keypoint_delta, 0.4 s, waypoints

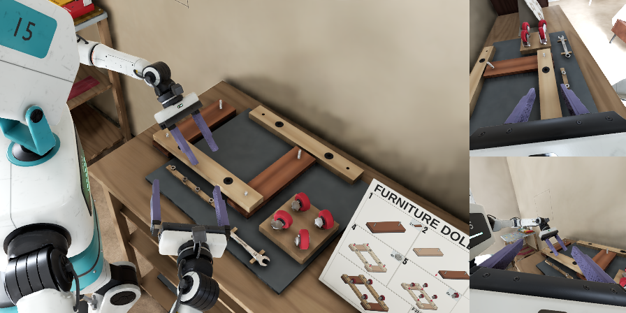R -100 822 675, -15 7 99, 95 29 13, 128. L -80 983 941, 50 71 -50, -71 0 -71, 66. Base. Camera 1076, 1 73 69, 100 -1 0

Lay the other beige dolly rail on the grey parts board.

R500500500 L500469500500500500499500500 B500500500
